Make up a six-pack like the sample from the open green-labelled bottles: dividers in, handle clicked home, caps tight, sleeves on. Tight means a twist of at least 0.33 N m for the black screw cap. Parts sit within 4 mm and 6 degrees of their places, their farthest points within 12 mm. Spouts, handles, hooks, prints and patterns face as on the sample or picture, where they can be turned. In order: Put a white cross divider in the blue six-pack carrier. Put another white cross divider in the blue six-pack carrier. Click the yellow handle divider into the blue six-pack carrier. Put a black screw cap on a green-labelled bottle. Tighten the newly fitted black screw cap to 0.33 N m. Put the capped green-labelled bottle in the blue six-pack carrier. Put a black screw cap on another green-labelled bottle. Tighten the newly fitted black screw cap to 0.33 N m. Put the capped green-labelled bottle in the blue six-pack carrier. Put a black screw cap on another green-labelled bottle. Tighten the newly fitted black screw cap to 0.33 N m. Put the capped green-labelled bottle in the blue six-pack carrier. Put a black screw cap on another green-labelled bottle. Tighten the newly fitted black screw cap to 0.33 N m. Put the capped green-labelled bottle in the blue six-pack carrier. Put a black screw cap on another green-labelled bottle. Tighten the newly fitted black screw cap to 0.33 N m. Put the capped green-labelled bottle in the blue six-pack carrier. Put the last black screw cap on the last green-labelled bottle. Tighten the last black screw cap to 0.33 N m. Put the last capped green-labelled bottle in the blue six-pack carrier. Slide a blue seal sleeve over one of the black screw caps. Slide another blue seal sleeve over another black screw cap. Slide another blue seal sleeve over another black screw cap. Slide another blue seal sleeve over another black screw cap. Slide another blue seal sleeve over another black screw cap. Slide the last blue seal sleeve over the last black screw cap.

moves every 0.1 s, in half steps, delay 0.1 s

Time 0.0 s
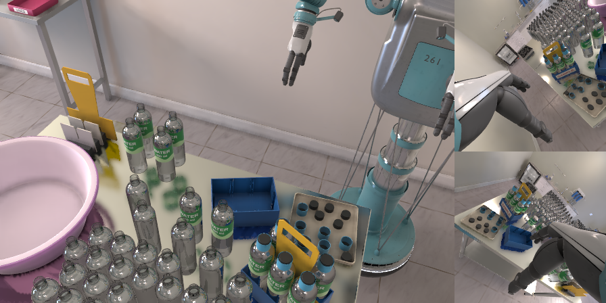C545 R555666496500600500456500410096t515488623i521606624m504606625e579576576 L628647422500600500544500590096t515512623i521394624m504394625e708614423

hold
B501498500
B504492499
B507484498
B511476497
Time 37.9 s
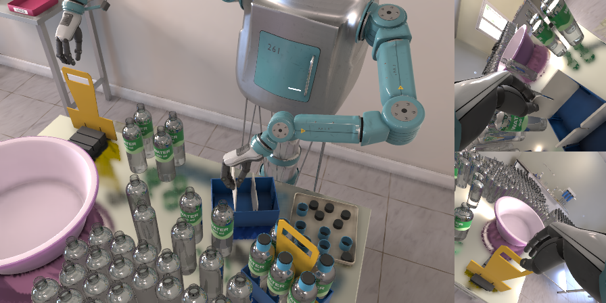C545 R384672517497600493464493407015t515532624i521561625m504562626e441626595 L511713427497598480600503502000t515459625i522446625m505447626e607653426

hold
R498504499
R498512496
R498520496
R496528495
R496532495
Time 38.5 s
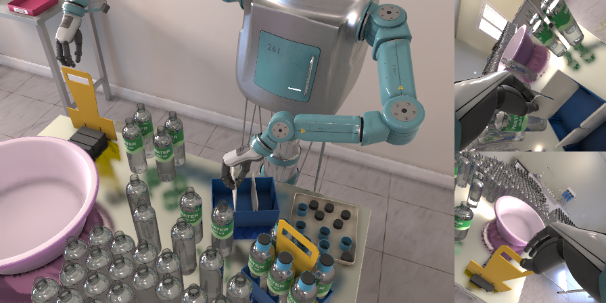C545 R384675516497600493464493407015t515532624i521561625m504562626e441629594 L511713427497598480600503502000t515459625i521446625m505447626e607653426

R498530496
R499526497
R501522498
R500516500
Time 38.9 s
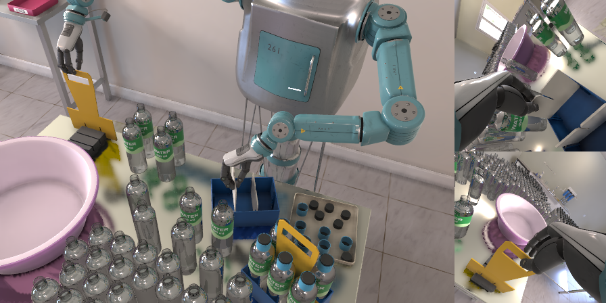C545 R383681515497600493464493407015t515532624i521561625m504562626e440632593 L511713427497598480600503502000t515459625i521446625m505447626e607653426

hold
hold
Rt500502500i500499500m500496499
Rt500504500i500497500m500494499
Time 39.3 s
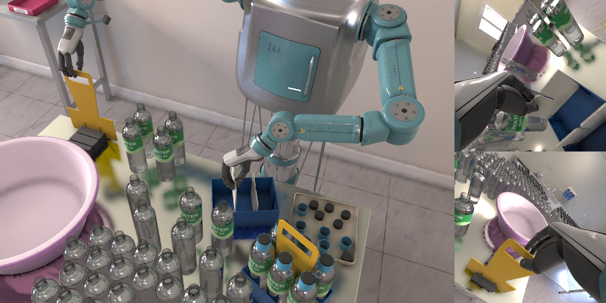C545 R383682515497600493464493407015t515532624i521561625m504561626e440632593 L511713427497598480600503502000t515459625i521446625m505447626e607653426

Rm500495500
Rt500504500i500496500m500496500
Rt500504500i500496500m500496500
Rt500504500i500496500m500495500
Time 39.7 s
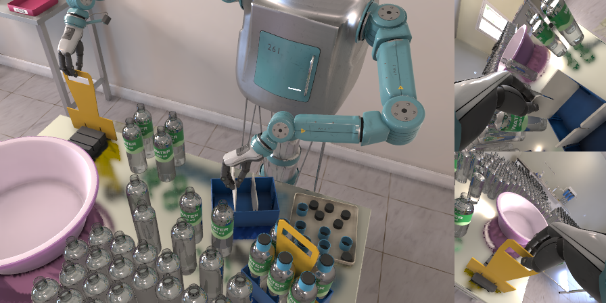C545 R383682515497600493464493407005t515536624i521558625m504555625e440632593 L511713427497598480600503502000t515459625i521446625m505447626e607653426

Rt500504500i500496500
Rt500499500i500496500m500501500
Ri500496500m500501499
Rt501505498i500499499m500497498
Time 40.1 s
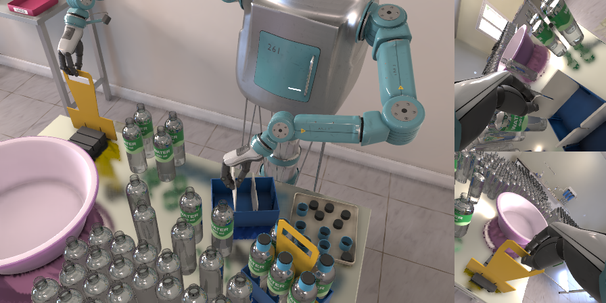C545 R383682515497600493464493407002t515537625i521553625m504554626e440632593 L511713427497598480600503502000t515459625i521446625m505447626e607653426

Rt501511497i499497498m500495499
Rt501514496i499496498m500495499
Rt501512496
Ri500495498m501495498
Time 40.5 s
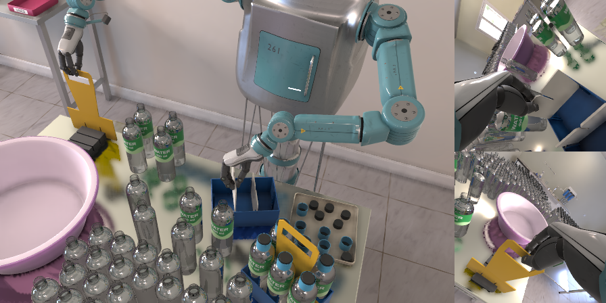C545 R383682515497600493464493407000t515539624i521553625m504553626e440632593 L511713427497598480600503502000t515459625i521446625m505447626e607653426

Rm501494497
Rt501510497
hold
L500502500
L500510500e496496500
L500520500e494502501
L500534500
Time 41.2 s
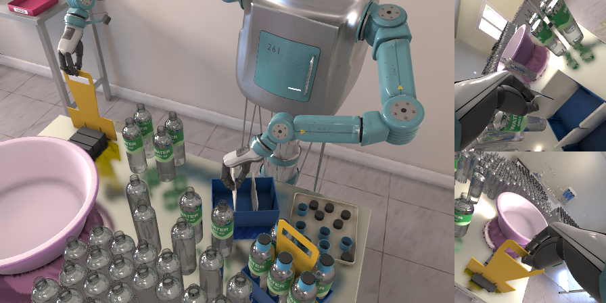C545 R383682515497600493464493407000t515539624i521553625m505552626e440632593 L511715427497598480600503502000t515459625i521446625m505447626e606653426

L500546500
L500550500
L499546502
L499536502
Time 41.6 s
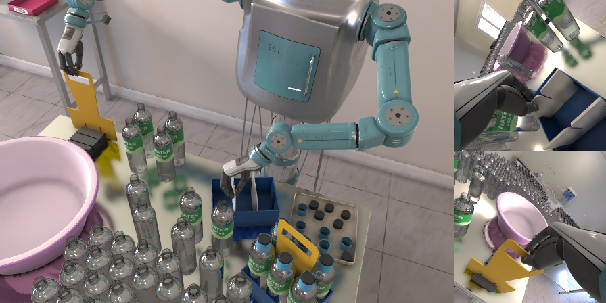C545 R383682515497600493464493407000t515539624i521553625m505552626e440632593 L511725427497598480600503502000t515459625i521446625m505447626e605659428

L500524500
L501516498
L500512500t500486495i500507497m500507496
L500508500t500495499i500502499m500502499
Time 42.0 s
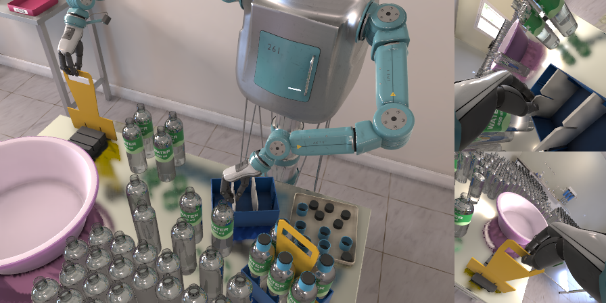C545 R383682515497600493464493407000t515539624i521553625m505552626e440632593 L511729427497598480600503502000t515459625i521446625m505447626e605661429

Lt500501500i500499500m500499500
L500502500t500501500i500499500m500499500
Lt500502500i500498500m500498500
Lt500502500i500497500m500498500
Lt500506499i500494500m500494500
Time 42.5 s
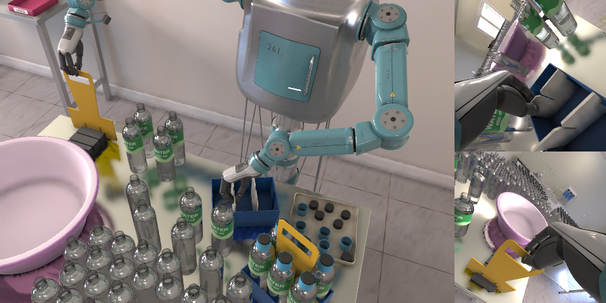C545 R383682515497600493464493407000t515539624i521553625m505552626e440632593 L511730427497598480600503502002t515462625i521444625m505444626e605661429

Lt500507499i500493500m500493499
Li500496500
hold
hold
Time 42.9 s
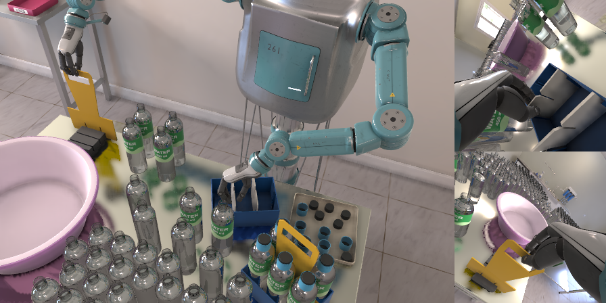C545 R383682515497600493464493407000t515539624i521553625m505552626e440632593 L511730427497598480600503502016t515468624i521438625m505438625e605661429

Lm499500500
Ri500496498m500493496
hold
hold
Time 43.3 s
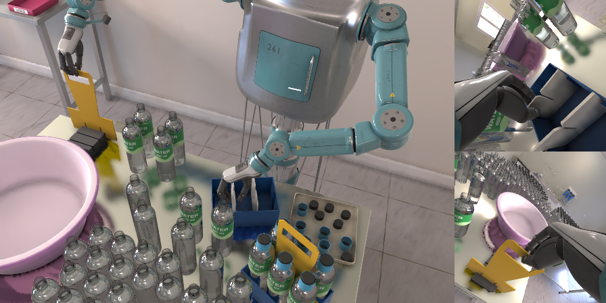C545 R383682515497600493464493407000t515539624i521553624m504552625e440632593 L511730427497598480600503502016t515469624i521438625m504437625e605661429

R500498500 L500498500
R500490500 L501488503
R500476500 L502476504t500504500i500496500m500496500
R500454500 L512460508500492500500t500509500i500491500m500491500
